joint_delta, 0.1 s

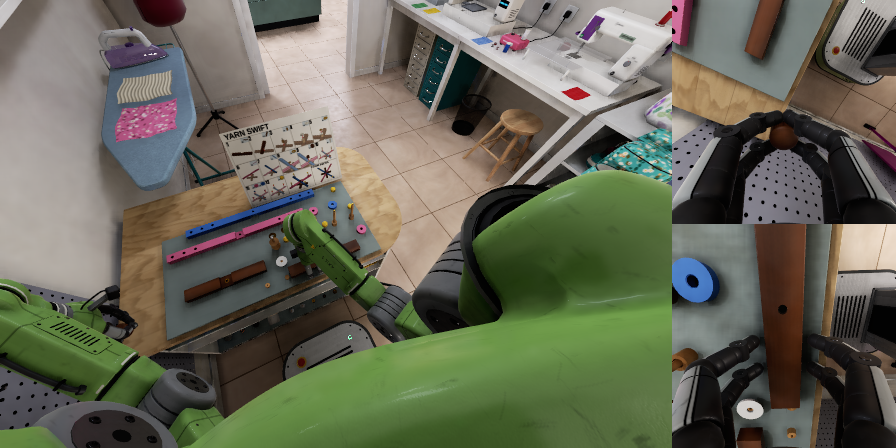R joints -22 -23 47 79 133 131 -25, 394 -68 29, -1 0 -100, -100 0 1, 53, tips 18 -34 146, 18 34 147, -18 34 147, -18 -34 146. L joints 38 -34 88 64 105 165 90, 357 414 193, 0 0 -100, -92 -39 0, 0, tips 19 5 146, 18 -8 145, -18 -13 147, -18 12 146. Torso joints 664. Base. Camera 94 -27 785, 47 -21 -86, -42 -91 0

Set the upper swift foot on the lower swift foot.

R499498499499508488508501t500500500i500500500m500500500r500500501 Lt499496498i500505498m500509497r500491497 B500500500
